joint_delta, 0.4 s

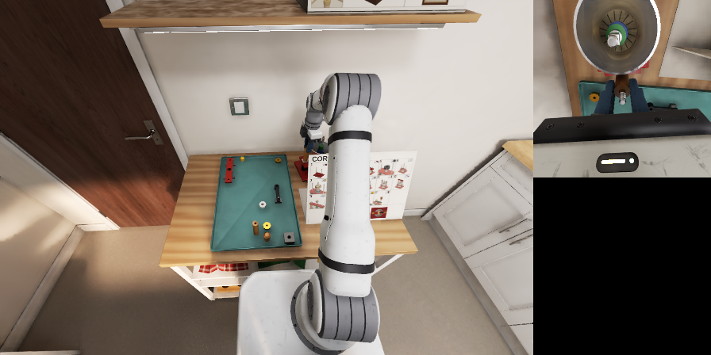R joints 6 46 80 0 55 72, 693 -69 1025, 0 0 -100, -98 -20 0, 21. Torso joints 610. Base. Head -2 50. Camera 1 147 1638, 65 -2 -76, -4 -100 0

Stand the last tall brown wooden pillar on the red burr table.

R500503500500497500513 B500500500
